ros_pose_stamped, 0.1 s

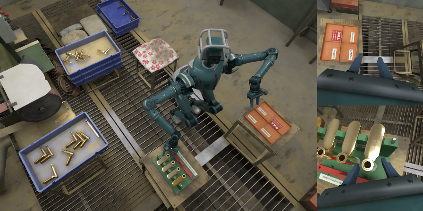R 397 -563 616, 31 -47 -82, -84 -54 -1, 64. L 429 197 812, 53 -5 -85, -8 -100 1, 44. Base. Camera 720 -884 2259, -40 26 -88, 51 86 2
right_pose: {position: {x: 0.3973, y: -0.5629, z: 0.6164}, orientation: {x: 0.837, y: -0.461, z: 0.262, w: 0.137}}
right_gripper: {position: 0.0638}
left_pose: {position: {x: 0.4293, y: 0.1968, z: 0.8121}, orientation: {x: 0.960, y: -0.036, z: 0.276, w: 0.017}}
left_gripper: {position: 0.0436}
base: {forward: 0.0000, left: 0.0000, turn_left: 0.000}

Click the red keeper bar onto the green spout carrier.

right_pose: {position: {x: 0.3949, y: -0.5557, z: 0.6324}, orientation: {x: 0.836, y: -0.461, z: 0.262, w: 0.137}}
left_pose: {position: {x: 0.4292, y: 0.1968, z: 0.8122}, orientation: {x: 0.960, y: -0.036, z: 0.276, w: 0.017}}
base: {forward: -0.0002, left: -0.0001, turn_left: 0.000}
